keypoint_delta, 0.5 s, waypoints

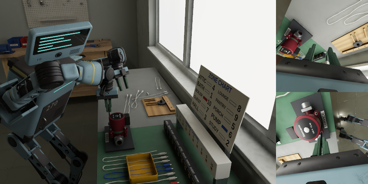R -180 574 1090, 0 100 0, -99 0 -11, 4. L -106 536 1299, 24 94 -25, 70 0 71, 40. Base. Camera 737, -1 40 92, 100 4 0

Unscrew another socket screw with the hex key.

R498501498492500508506500494 L500500500499501500499500500 B500500500
